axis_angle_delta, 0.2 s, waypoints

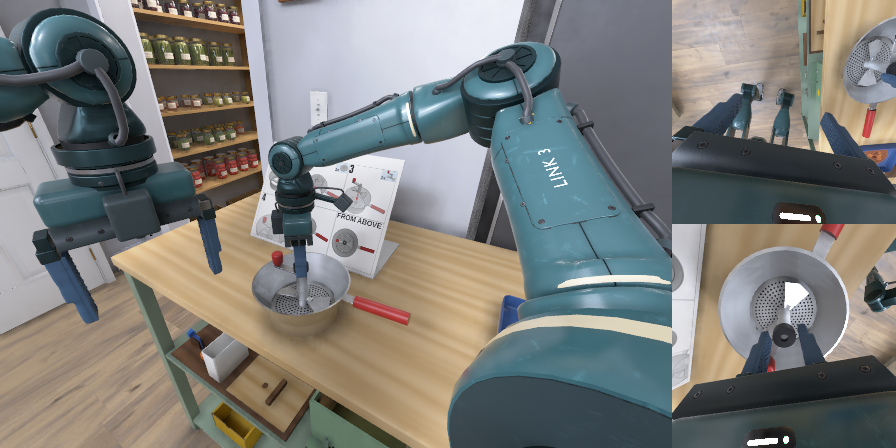R 498 -291 123, -1 0 -100, -86 51 1, 38. L 412 -60 251, 0 0 -100, 0 -100 0, 110. Base. Camera 100 -57 452, 69 -56 -47, -63 -78 0

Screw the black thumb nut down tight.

right position: 0.0 0.0 0.0; rotation: 0.01 0.00 1.00 25.8
base: 0.0 0.0 0.0
